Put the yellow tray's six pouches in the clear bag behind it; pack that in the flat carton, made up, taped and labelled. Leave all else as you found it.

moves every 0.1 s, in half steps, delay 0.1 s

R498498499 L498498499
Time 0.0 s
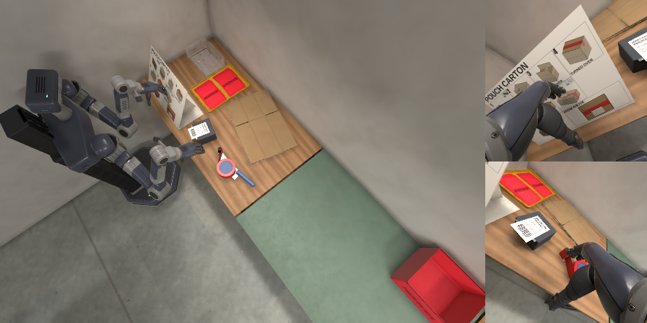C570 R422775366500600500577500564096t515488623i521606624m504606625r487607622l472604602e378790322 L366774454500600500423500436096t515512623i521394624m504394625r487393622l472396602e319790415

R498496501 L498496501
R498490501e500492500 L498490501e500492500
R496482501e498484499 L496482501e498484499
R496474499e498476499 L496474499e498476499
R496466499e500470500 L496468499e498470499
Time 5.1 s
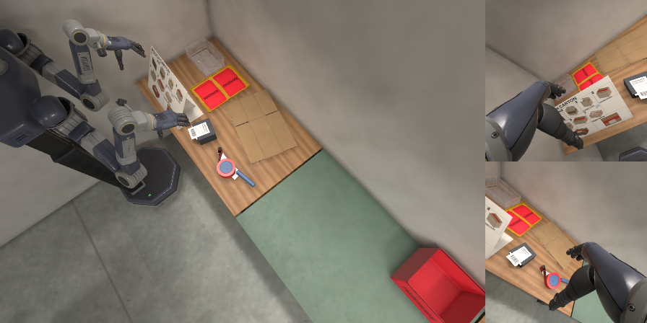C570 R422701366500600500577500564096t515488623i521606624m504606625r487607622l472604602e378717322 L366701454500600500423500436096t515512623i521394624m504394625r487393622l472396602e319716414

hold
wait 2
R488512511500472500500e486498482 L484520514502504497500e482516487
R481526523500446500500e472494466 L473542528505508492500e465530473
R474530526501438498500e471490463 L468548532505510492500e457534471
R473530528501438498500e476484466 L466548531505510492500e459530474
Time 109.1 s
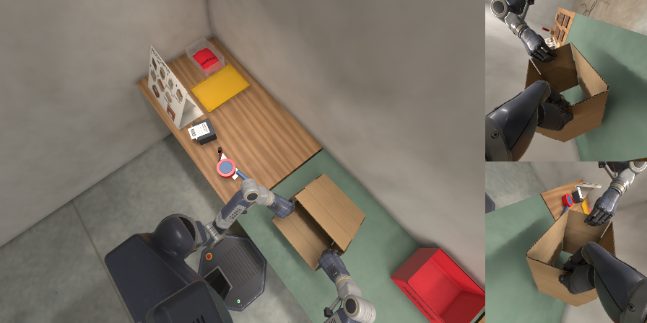C570 R579749239533592522434506575000t515536624i521548625m503548625r488549622l472549609e546745159 L539749293542586528436506576000t515462624i522451625m504450625r488450622l472451609e458755263

R478454487470492524500e588432507 L478456487467490525500
R478462487470488524500e586420499 L478464487467488525500e547482534
R479472485469486526500e573420501 L479470485465486524500e513486554
R477478484467486525500e560424507 L476478486465484524500e480490570
R478486487469484526500e550430510 L475490488467482525500e469492565
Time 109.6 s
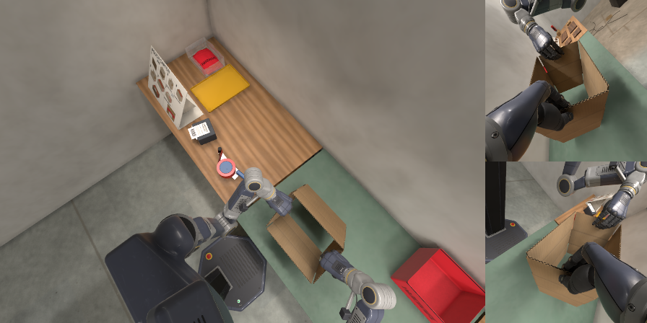C570 R573739235510599495424511564000t515536624i521548625m503548625r488549622l472549609e570726160 L532739288518598503426511566000t515462624i522451625m504450625r488450622l472451609e471751274

R479494488471484527500e540436514 L477498489469482526500e473492551
R484502491473488526500e531448518 L484504491472486528500e479490541
R492508493476492525500e520462521 L491510495476492525500e484490535
R498516496481502524500e513476514 L498516496480500523500e489488535
R500522500485514521500e508484502 L503520499483510520500e496484539
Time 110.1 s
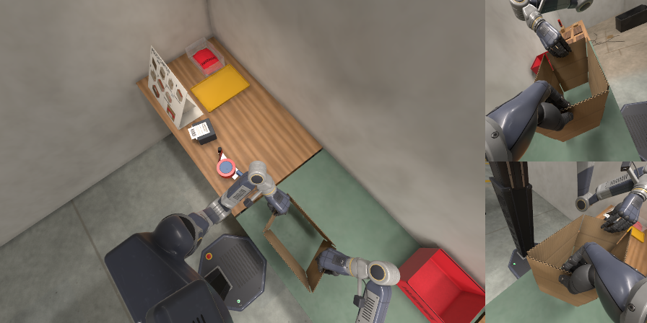C570 R568739231488594469415506552000t515536624i521548625m503548625r488549621l472548609e580710165 L527740285493597479417506555000t515462624i522451625m504450625r488450622l472451609e465748288

R502528504488526521500t504538479m503487492l499499500e502492492 L503526502487524518500e500478544
R505530503490534517500e496506486 L505530503488530516500e506474545
R503520502494524510500 L503520502494520510500e506480529
L500506500498508503500m501510494l502502499
hold
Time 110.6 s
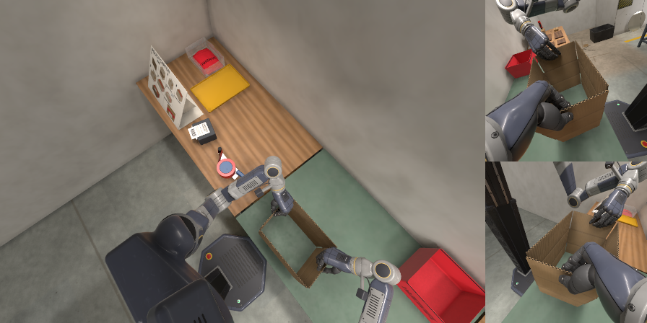C570 R568745232467588465426500568000t515536624i521548625m503548625r488548621l471548609e580709163 L527746285474593473428501570000t515462624i522451625m503450625r488450622l472451609e465743298

hold
Rt503532485i498481490m502490494r501496498 Lm503512493
Rt501513496i499493497m501496498r500498499l500499500
Rt500499500i500501500m500501500r500501500l500501500 L500500500e495496509
Rt500498500i500502500m500502500r500502500l500502500 Lm499506497l500502499
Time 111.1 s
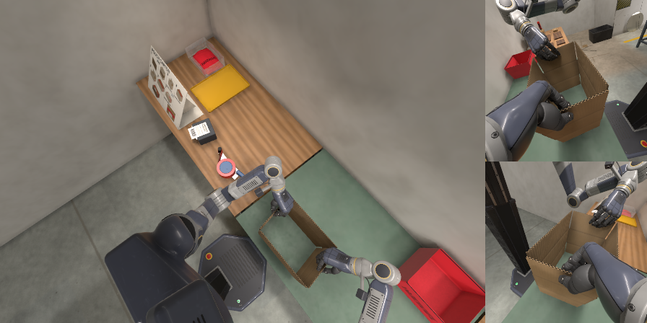C570 R568745232468588466427499568000t515535624i521548625m503549625r488549622l471548609e580709163 L527746285475593473429501570000t515462624i522451625m507450624r488450622l473451609e465743298

Rt500497499i500503500m500503499r500503500l499504500 Lm497504498
R497498498t500497500i500504500m500504500r500505500l499505500
Rt500490500i500515501m500513500r500514500l499516500 Lm499508496l501502499
Rt500484500i500519500m500518500r500523501l500523500 Lm500509495
Rt500485500i500521500m500520500r500518500l500519501 L498500499
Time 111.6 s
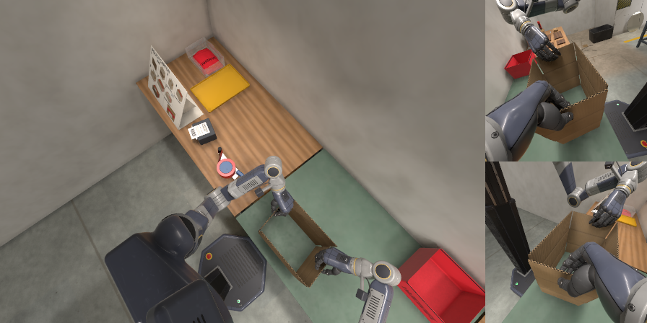C570 R568745232468588466427500568016t515527624i521558625m503558625r488559622l470560609e580709163 L527746285475593473428501570000t515462624i522450625m504450625r488450622l473451609e464742299

Rt500493501i500514500m501515501l501512500
Rr500506499l502507499 Lm502511494l501501500
hold
hold
Rl500501500
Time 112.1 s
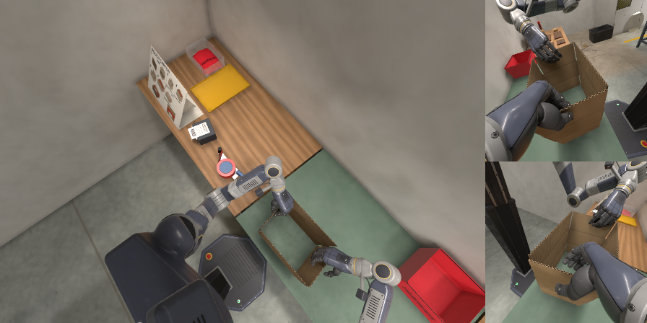C570 R568745232468588466427500568044t515517625i521576625m504576626r487577621l473579609e580709163 L527746285474593473428501570000t515462624i522450625m503450624r488451622l473451609e464742299

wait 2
R498498499
R498490499 L497498498500498500500
R498478499 L493498496500494500500e490500506
R497460498e509478501 L490498494500488500500e478502506
R496440500e517452498 L486498492500482500500e471506502
R496432500e516448500 L485498489500476500500e465510496
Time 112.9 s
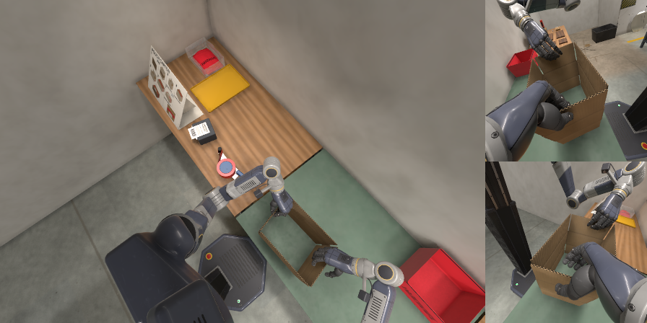C570 R568741232468588466427500568044t515517625i521576625m504576626r487577621l472579609e581707163 L527746285476593472425501566000t515462624i522450625m503450624r488451622l473451609e462743299

R498436499e512462503 L485498487500472500500e462512490
R498458499 L487500483500470500500e461514484
L490500481500468500500e463514481
L493498480500464500500e470518469
L494498478500462500500e477524456
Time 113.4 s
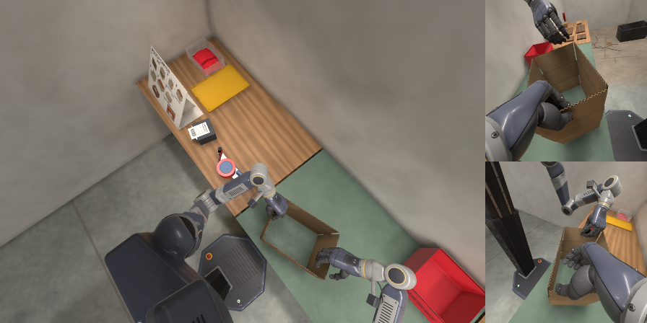C570 R568728232468588466427500568044t515517625i521576625m504576626r487577621l472579609e583698162 L524746281484593466410501544000t515462624i522450625m503450624r488451622l473451609e451746296

L497498473500462500500
L501498470500460500500r500503498l499501499
L504500470500458500500
L508500470500458500500
L514498469500458500500
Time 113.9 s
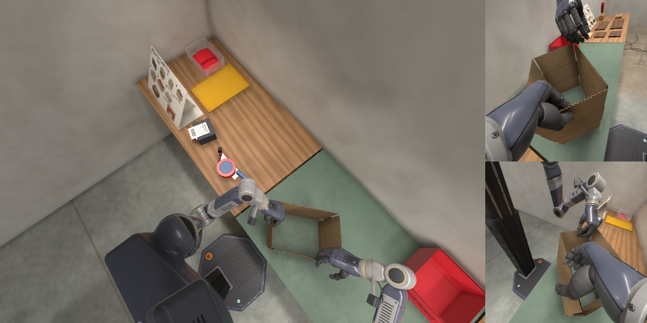C570 R568728232468588466427500568044t515517625i521576625m504576626r487577621l472579609e583698162 L525746273498593462400501508000t515462624i522450625m503450624r487451621l472452609e446753281

L517498471500460500500
L519498472500462500500
L519500472500464500500
L519498476500468500500
L518498478500472500500
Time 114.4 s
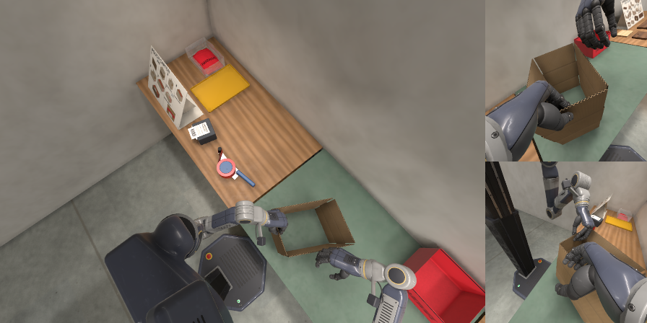C570 R568728232468588466427500568044t515517625i521576625m504576626r487577621l472579609e584698163 L530746265512592464405501470000t515462624i522450625m503450624r487451621l472451608e446755269

L514498483500476500500
L512500486500480500500i497526486r501502499l501501500
L505500491500488500500
hold
hold
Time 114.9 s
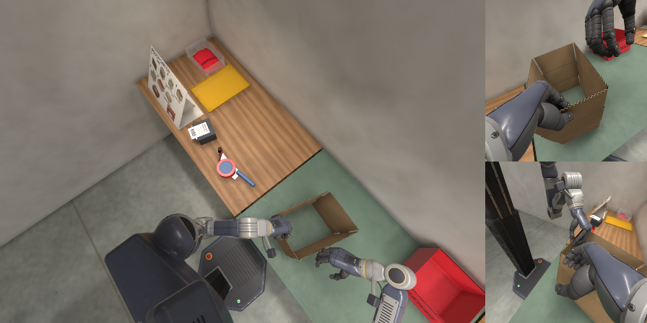C570 R568728232468588466427500568044t515517625i521576625m504576626r487577621l472579609e584698163 L535746261519592467412501452000t515462624i521450625m503450624r487450621l472451609e447755270

hold
hold
hold
R496498500
R495498501
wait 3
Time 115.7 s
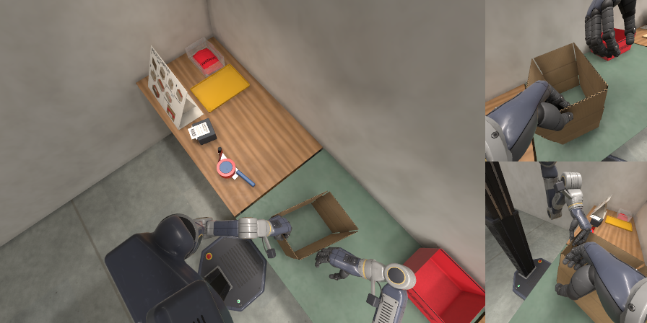C570 R568728232468588466427500568044t515517625i521576625m504576626r487577621l472579609e584698163 L535746261519592467412500452000t515462624i521450625m503450624r488450621l472451609e447755270

R516500528501518491500t500504500i500499500m500499500r500496500l500496500 L497500501t502475490i499515494m501506497r500501500
R535500555500534484500t501512498i500495499m500497499r500493500l500493500 Lt500498500i500501500m500501500r500501500l500501500
R541500565501538482500t500506500i500495500m500494500r500495500l500494500e509478521 Lt500501500i501499500m500499500r500499500l500499500
R541500568501538482500t500505500i500495500r500495500l500494500 L496492502t501502500i502497501m500497500r500497500l500498500
R541500565501538482500t500502500i500496500m500495500r500496500l500496500 L496456502t501502499i500496500m500496499r500495500l500496500e541486561
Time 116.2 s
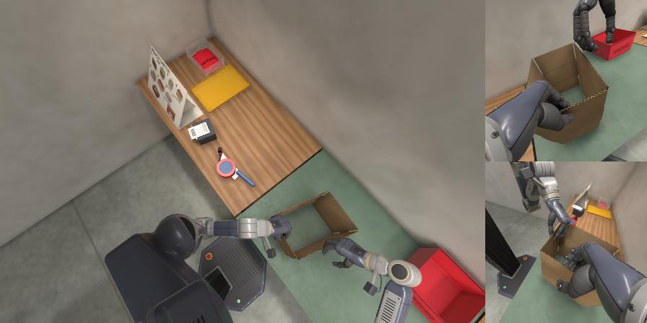C570 R576728244470592473445506583032t515525624i521572625m504572625r487571621l473573609e585696165 L535746261519592467413500452001t514465625i520449626m503449625r487450621l472451609e447755270

R538500562502536480500t500504500i500495500m500495500r500496500l500495500 L496418500501502498500t500499499i500500499m500500499r500499500l500499500
R537500563502536480500t500504500i500495500m500495500r500496500l500495500 L489416496504510498500t500506499i500488500m500491500r500491500l500491500
R540500567501538482500t500504500i500496500m500495500r500496500l500495500e505480528 L481436493507522495500t500503500i501493500m500494501r500494500l502493500
R541500565501540482500t500504500i500495500m500495500r500496500l500495500e505474528 L473464491514538492500t500509500i500487500m501487501r500488500l500486500
R539498564502538480500t500504500i500495500m500495500r500496500l500495500 L466486487520550489500t500499501i500498500m501497501r500496500l500493500
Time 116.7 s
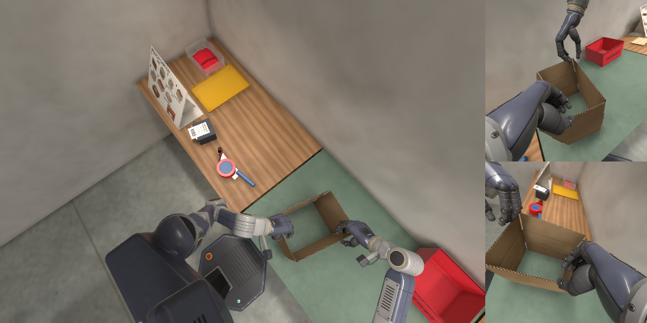C570 R588729262478596483480513597020t515530624i521565625m504565625r487565621l473565609e586690172 L532729260518593469407505463014t515470624i521439626m503441625r487441621l473442609e463748289

R536498565502538480500t500504500i500495500m500495500r500496500l500495500 L461498487521556487500
R536500565502538480500t500504500i500495500m500495500r500496500l500495500 L460504486521558487500t500495500i500504500m500503500r500504500l500504500
R537504563502538480500t500505500i500495500m500495500r500495500l500495500 L463504488524558486500t500493500i501506500m500506500r500505500
R538508562501536482500t500505500i500495500m500495500r500495500l500495500e496478546 L468504488524556486500t501494498i500503499m500501499r500507500l500506500e482504492
R536512558503534483500t500505500i500495500m500494500r500495500l500495500e494480550 L468508488520550489500t502482494i500509497m501504498e470504485
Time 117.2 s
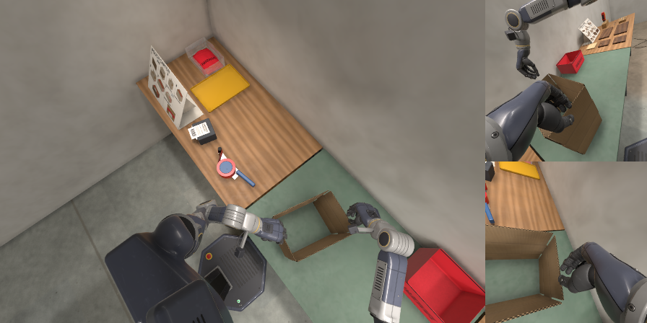C570 R600730281490599490518512598006t515536625i521557625m504557626r487558621l472557609e586685183 L522729257516597481404520518010t515466625i521441626m504441626r487441621l472440609e454751287

R532516553502530485500t500505500i500495500m500494500r500495500l500496500e493488549 L468510488515542490500t500496500i500506500m500505500r500505500l500505500e476500486
R516510532502518489500t500505500i500495500r500495500 L471512490511532493500t499501502i500502501m500503501r500505500l501505500e476508470
R504502509t501510497i500494498m500497499 L477516491510526494500t499504503i500503501m500503501e481510466
Rt502524489i499486494m500493496 L488508493506516497500t500498501i500504500m500505500r500503500e490504478
Rt504532483i498482491m501491495 Lt501494498i500504498m500502499l500501500e499500497
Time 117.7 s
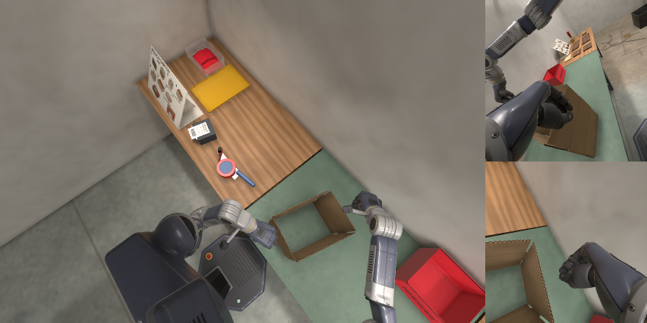C570 R606732290497600492535509593000t515543624i521552626m504551625r487552621l473553609e585681192 L515732255519597488417522551000t515461625i521446626m504445625r487448622l473447609e447753280

Rt506539476i498476488m501489494 Lt503477490i499513494m500507497
Rt506536477 Lt505464480i498521490m501510495
L497500501t506461477i498524489m501511495
Rt505526485i497480491m501492496 Lt507465478i497524488
R497498498t505523488i498482492m502493497e499516506 Lt507467479
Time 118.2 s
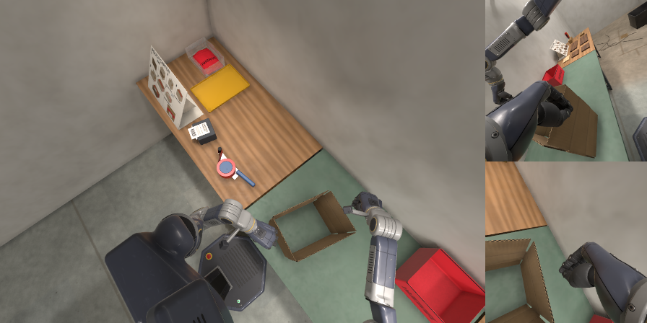C570 R606732290497600492535509593000t513550621i521552626m503549624r487551621l473553609e585681192 L516732256519598488417522552000t514451622i521448626m504449625r487449622l473447609e447753279

Rt505519490i498484493m502495497e498534508 Lt507469480
Rt504515493i498486494m502496498e494554510 Lt507468479i497523488
R498500499t504518491i498484493m501495497e490560513 Lt507469481i497522489
Rt504523487i497481491m501493496e488554516 L498500499
Rt504525486e485554519 Lt506470481i497522489
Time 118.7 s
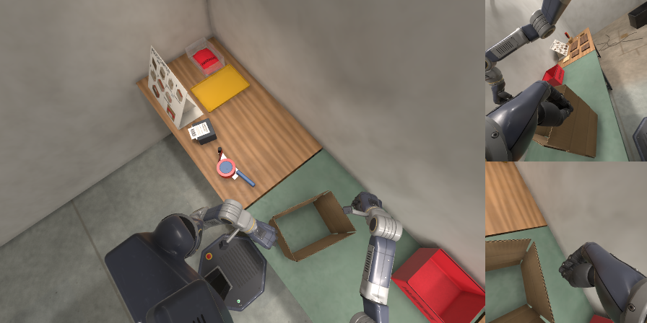C570 R606732290497600492535509593000t514549622i521553626m504549625r487551621l473553609e584691194 L516732255519598488417522552000t514451622i521449626m504449625r487449622l473447609e447753279

Rt505526486i498480491m500492496e480556523 Lt506472484i498521490m500509496
Rt505528483i496480490m500491495e478550526
Rt505526485i496481491m500492496e475546527 Lt506474486i498519491
Rt505521489i498482492m501493496e473542531 Lt505481491i499515493m502506497
Re472538532 Lt505484493i499513495m502505498
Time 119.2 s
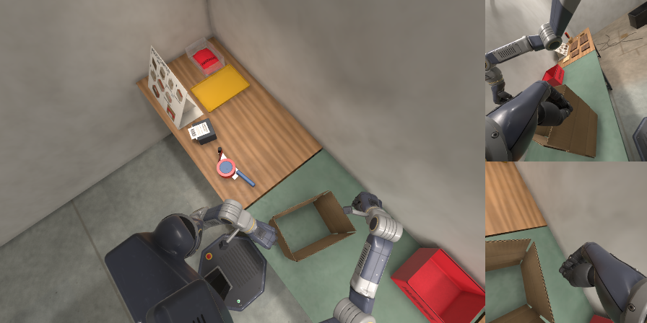C570 R606732290497600492535509593000t514550622i522552626m503549625r487551621l473553609e579706199 L515732255519598488417522552000t513451622i520448626m502450625r487449622l473447609e447753279

Rt504519490i498484493m501494497e469536533 Lt505483492i499514494m502505497
Re468530535 Lt504478489i497516493m501507496
R498498499t504519490e467526537 Lt504480490i498515493m501507496
Re467522537 Lt505477488i497517492m501508496
Rt504518490e465518537
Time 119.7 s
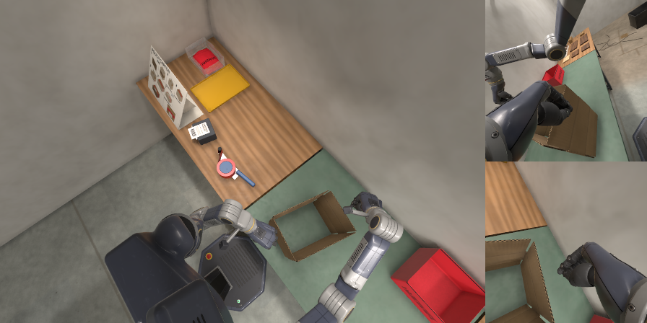C570 R606732290497600492535509593000t515552621i525547624m503549625r487551621l473553609e570716208 L515732255518598488417522552000t513451622i522449626m504449625r487449622l473447609e447753279

Re465514537 Lt505475486i496516492
Rt504518490m501493497e467510534 Lt505477487
Rt504519489i495488494m501493496
Rt503517490i495489494 Lt506476486i498518492m501510495
Rt504514492i496489494m501495497 Lt507475485i499519491
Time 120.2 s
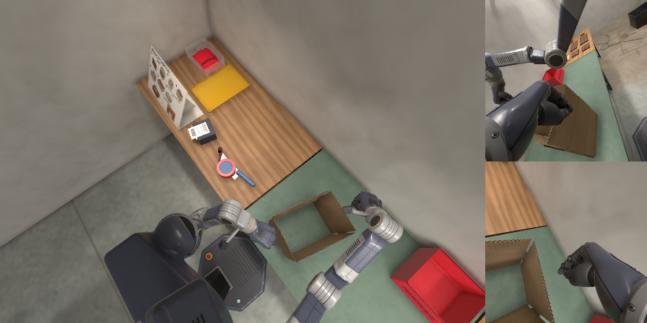C570 R606732290497600492535509593000t513555620i521548625m503549624r487551621l473553609e562720216 L515732256519598488417522552000t512450622i520449625m504448626r487449622l473447609e446753279

R499498497t506518490i500484493m502493496 Lt506476487i498518492m501510495
Rt508522486i500482491m503491495 Lt505479489i497515493m501509496
Rt508521487i501482491
Rt506516491i499485493m502492496 Lt504482490i497513494m500508496
Rt506520487i498484492m502491495 Lt504482491i496512494
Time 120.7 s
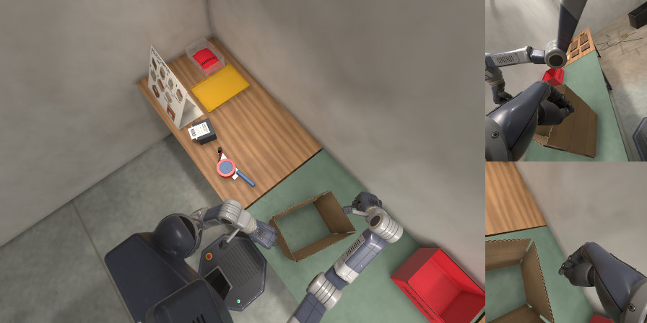C570 R606732290497600492535509593000t514556619i521548624m503549625r487551621l473553609e562719216 L515732255519598488417522552000t514449622i524451625m505449626r487449622l473447609e446753279

Lt503483491i495511495
Rt506518489i499484492m502492496 Lt504481490i495510495m501508496
Rt506522485i498481490m501490494 Lt506480489i499513493m502509495
Rt506523485 Li500514493
Rt505524484 Lt507477487i500515493m502511495
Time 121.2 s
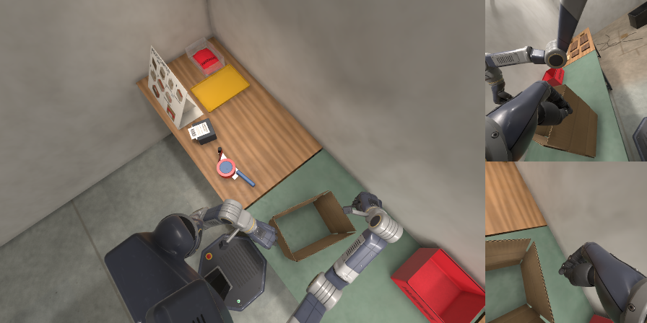C570 R606732290497600492535509593000t515556619i522548625m506550625r487551621l473553609e562719216 L515732255519598488417522552000t511448621i519453624m503447626r487449622l473447609e446753279

Rt505525482i496480489m498490494 Lt508472482i499518491m502513494
Rm498490495 Lt507474484i499517492m501512494
Lt506477486i498514492m500511494
Rt506516491i498487494m502494498
Rt505514492 Lt506482490i498512494m502510496
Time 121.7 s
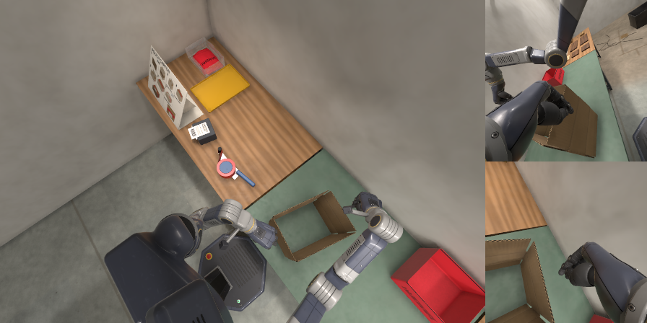C570 R606732290497600492535509593000t513558618i521546624m502547623r487551621l473553609e562719216 L515732255519598488417522552000t512447621i521453624m502448625r487449622l473447609e446753279

Rt505511494i498489495m502496498 Lt507475485i498516492m503511495
Rt504503499i500493497m502498499 Lt507475484m502512494
Rt504506497i499492496m502497498 Lt505479488i497513494m501511495
Rt504512494i496490495m501496497 Lt505481489i497513494m501510495
Rt504515491i497487493m501494496 Lt505486493i498510495m503508496
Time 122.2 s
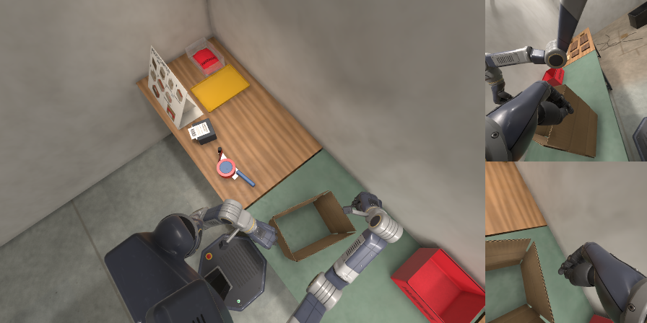C570 R606732290497600492535509593000t514557619i522547624m504548624r487551621l473553609e562719216 L515732255519598488417522552000t512446620i520453624m502448626r487449622l473447609e446753279

Rt505518489i497485493m501493496 Lt505487494i499510495m502508496
Lt505485491i499511494m501509495
Ri498485492 Lt508476486i500515493m501513494
Rt505512493i498487494m501495497 Lt508473484i500516492
Ri498488494 Lt508473483i499516491m503513493
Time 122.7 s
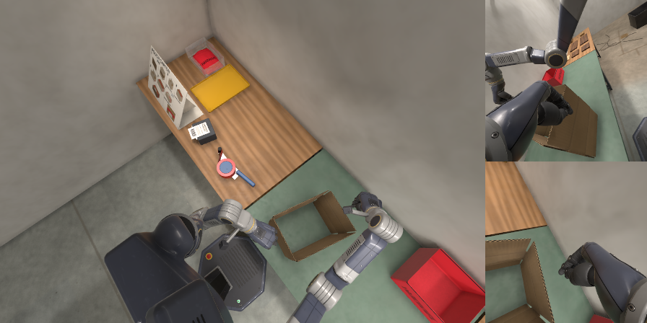C570 R606732290497600492535509593000t514558618i522547624m503548624r487551621l473553609e562719216 L515732255519598488417522552000t512447620i520454624m501447626r487449622l473447609e446753279

Rt505515491i498487494m501494497 Lt505488494i499508496m503508496
R497502498t505514491 L498502499t505488494i499508496
R493522496 L503524499t506479487i498513493m502512494
R491546495t505512494i499488494m502495497 L505550499500498500500t506479487m502511494
R490558494t506513493i499487494m502494497 L507558495
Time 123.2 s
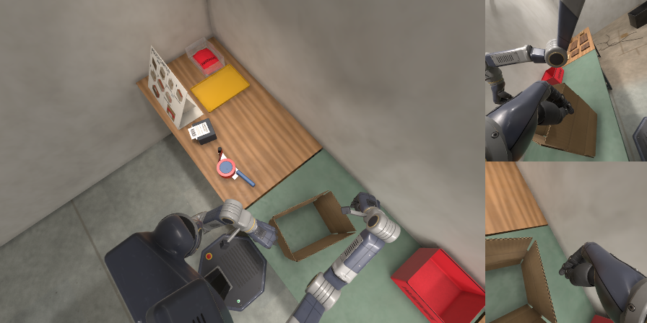C570 R605736290497600492535509593000t513558618i521547624m503548624r487551621l473553609e561721216 L516736256519598488417522551000t513445620i521455623m503448626r487449622l473447609e445754274

R486556492500498500500t505514492i498487494 L509556496
R483536490t504512493i496490495 L513536501m503512494
R477512489t504510494m501495497 L521512508503498499500t506479487
R466500487t504509495i498490495 L533496515503494502500t507477485i498515492m502513493
R456500484t503510494 L546490517502490504500t506474482i498517491m501514492
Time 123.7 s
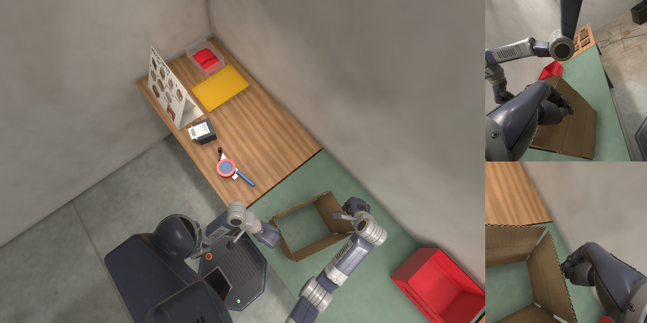C570 R601746287497600492534508594000t515559618i524544623m504548624r487551621l473553609e557729212 L521746256518598489416521550000t514444619i521455623m505447626r487449622l473447609e443755252

R449504477t505522484i495486492m501490495r500496500l500496500 L562496517501484505500i498516491
R443514471i495484491 L578506517503480506500t506477485i498515492m501513493
R443530471i496483491 L583524516503476506500t506475482i497516491m500514492
R446546473t504519487i497484492m499492495r500501500l500499500 L580544514503472506500
R458562476t504520486i497484491m499492495r500503500l500504500 L563564507504470509500t506485491i499510495m503508496e524498510
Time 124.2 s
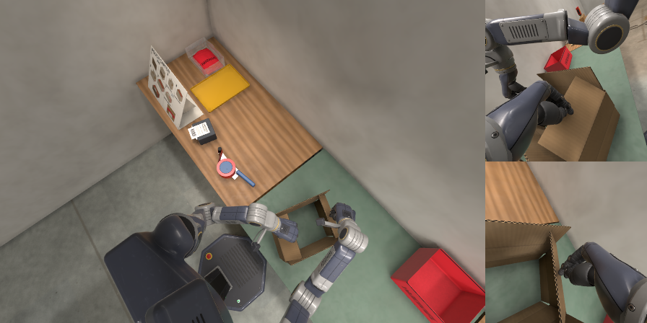C570 R587750282498600493534508594000t516560618i522546623m506548624r487547621l473549609e550738206 L540749262513599494407514535000t512442618i521456623m502450625r488453620l473447609e451751284

R469572482t504517489i497485493m500493496 L544576496503470511500t506484490i498511494m503507496e510504490
R483564490t505512493i498489494m501495497r500502500 L523572488501474510500t506483490i498513494m503507497e498510476
R493550496t505515490i498487493m501493496 L506558485500480507500t507480487i499515492m502508496
R497536498t504514491i498487493m500494496 L498540487500488504500t507477484i498517491m502510495
R497524498t505518488i497485492m501493496 L493526492t505483489i498513493m501508495
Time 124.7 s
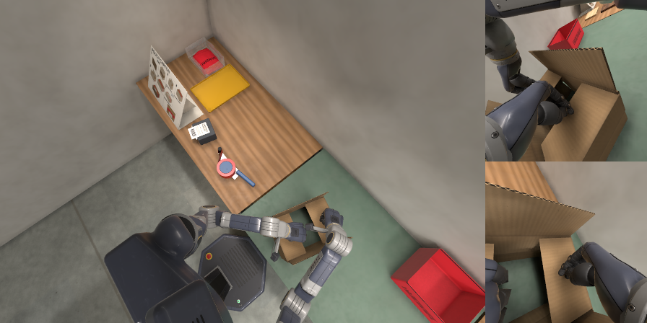C570 R582764279497600492534508594000t514560617i522545623m504547623r488549620l473553609e541746199 L549766261505600499401505512000t513442618i521455623m503451625r487450621l473447609e454752282

R499516497t506518487 L494514494t506482489i498513493m502509495
R499506497t507518488 L495500497t506478485i498515491m501510494
R499474497t506518487i498484491 L497460498t506479486i498515492
R501438498t506519487m501492496 L497416498t506478484i498516491m500511494
R503416499t506519486i497483491 L495396497
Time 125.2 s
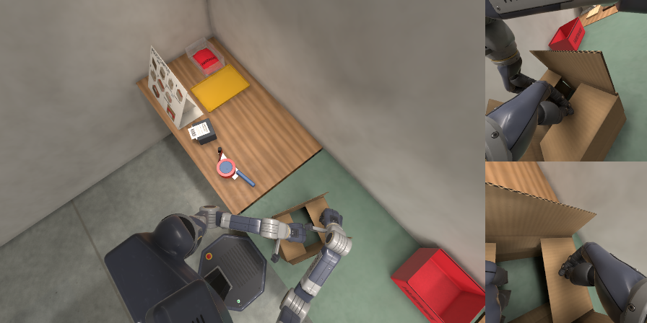C570 R581761279497600492534509594000t514561616i521545623m504547623r488550621l473553609e541746199 L548762260505600499401505511000t516442618i522456623m506451624r487449622l473447609e455752282

R501412498i498484491 L496392500m499510495
R499412497t506518488i498484492 L496390500
R497414498t505516489i497485492m501493496 L496392500t504479486i498514493m499509495e580438553
R491428495500502500500t504509495i498490495m501496498r500502500l500501500 L496406507500502500500t504481487i498513493
R487446490500506500500t502493503i499499499m500501500r500503500l500502500 L496422519498506499500t504479486i497514493
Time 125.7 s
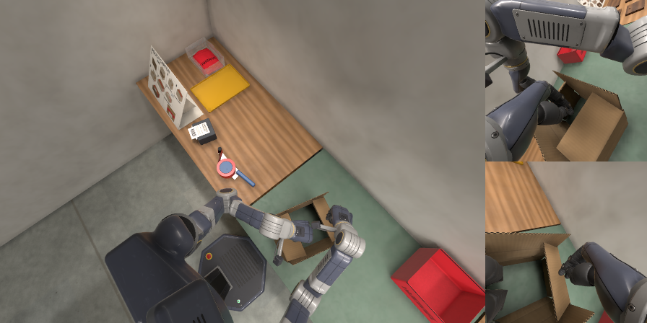C570 R581738279497600492534508593000t514561617i522546624m504548624r487551621l473553609e549738207 L548732261505600499401505511000t515442618i521456623m506451624r487449622l473447609e475739297

R484470488501516498500t501472508i500513502m500509501r500512500l499510500 L496452535496516495500t504487492i498509495m500506496r500498500l500498500
R482488487503524499500t500475508i499514503m500507502r500506501l500504500 L495480548496526491500t502503501i500500499m499500499r500497500l500497500
R480500486503528499500t501471508i499515502m500510501r500509500l500508500 L495496557495530488500t500521506i499488502m499492501r500492500l500494500
R479504485502530497500t501477508i500512503m500509503r500499500l501500500 L496500562494532487500t499520506i498490502m499495501r500496500l500496500
R478508482502530497500t501469508i501517503m500513502r500507500l500508500 L495502564493532489500t500525507i499485503m500490501r500492500l500493500
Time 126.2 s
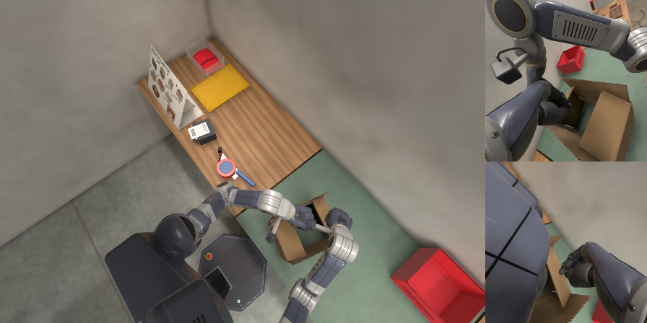C570 R577733275497600495552506585000t514559616i521547622m504549622r487561622l472561609e549738209 L547723273511599493406513531000t514442617i522454622m504449624r487444621l473443609e475735304

R478510482504528498500t501475509i501513504m500510504r500499500l500501500 L495504564493530489500t501522508i500489504m500493502r500498500l500497500
R478512482504528498500t501467509i500520504m499518503r500508500l500508500 L498504563493530489500t501527508i501483504m500489502r500494500l500493500
R476512481501528498500t501474510i501515505m500511504r500499500l500499500 L498504563495530488500t501524508i501487504m500493502r500499500l500499500
R477512480501528498500t501465510i501521505m500517504r500507500l500507500 L495504564495530488500t501529508i501482504m500488502r500494500l500494500
R476510481502528497500t501472511i501516506m500510505r500498500l500498500 L495504564494532490500t501524509i501486505m500493503r500501500l500501500
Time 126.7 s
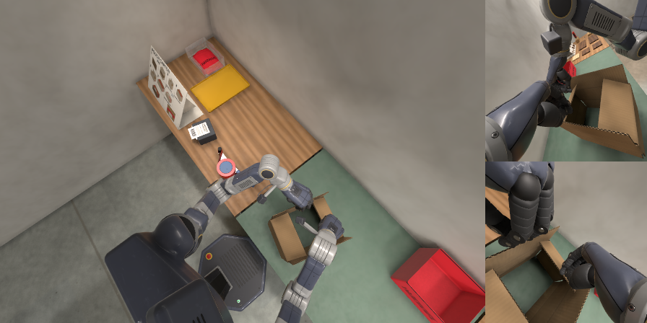C570 R571736271498600498574503567000t514559614i521547620m504553621r487565622l473566609e542743206 L547724291519597482421525556000t514443616i521454621m504447622r487438621l473436609e467736306

R476510481502530497500t501464510i500523505m499519504r500507500l500507500 L498502563494532490500t501531509i500480505m500488503r500494500l500494500
R478510482501528498500t501461511i501531506m499522504r500512500l500512500 L498504563495530488500t501526509i501484505m500492503r500501500l500501500
R486506488503516499500t499451510i500539506m499528504r500517500l499522499 L496504562495530488500t501533509i501480505m500485503r500493500l500493500
R494502494500506500500t501449507i502542505m501532501r500522500l499523497 L496502558494530490500i502479506m500488503
Rt502466500i499530499m501527501r500523500l500522494 L499500534497518494500m501487503
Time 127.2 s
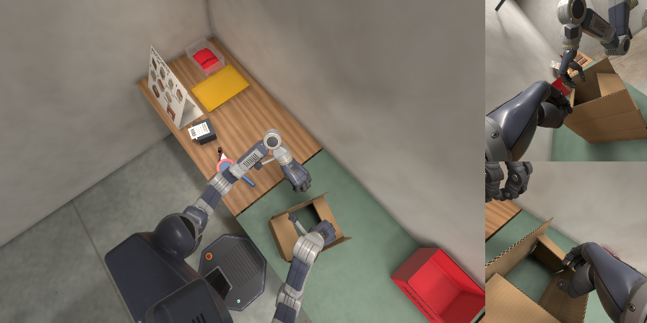C570 R566739268500600501587500550044t514519625i522579626m503577625r487580622l472585609e536746204 L547725309522593470444537574000t514443615i521454619m503444622r487433622l473431609e468730312

Rt502468495i499528494m501531496r500527496l501519491 L501500510499506497500i502478506m500486504
Rt502475493i499524491m501529490r500529490l500522484 L499500497
Rt501476488i500520489m500520490r500525488 Lm500487504
Rt500485491i500513491m500513492 Li501478506
Rt498492494m500506496 Li498494501
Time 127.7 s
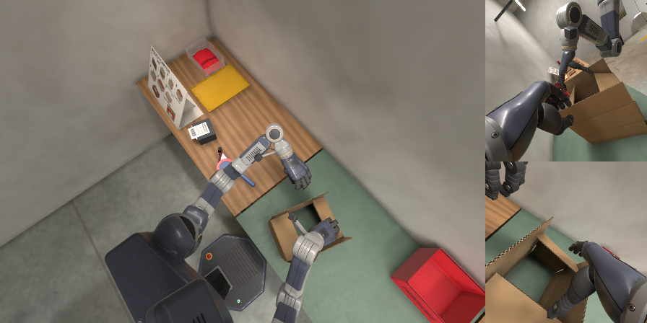C570 R566739267500600500587500549096t516474616i521619616m504620617r487621612l473614595e537746204 L547725312522592468449539577024t514471624i523434625m503431625r487430622l473428609e470727315

R501500498t499498498 L501500498
R502500497t500499499l499504496 L502500497
hold
hold
Rl499504496
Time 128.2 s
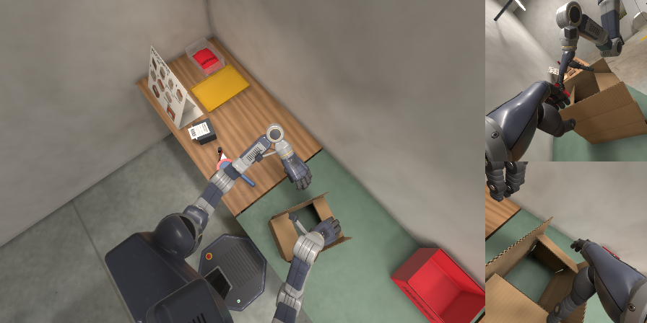C570 R566739267500600500587500549096t515469612i521623612m504624614r487625610l472617592e537746204 L547726312522592468449539577030t515476624i521430625m504431625r487430622l473428609e470727315

R499500497
Lt503499500i500497500
Lt526486498i501481501m500488503r500496501l499500500
Lt547467487i503456493m500464503r499480502l497491500
Lt548449470i505439479m500433489r497450494l492477495
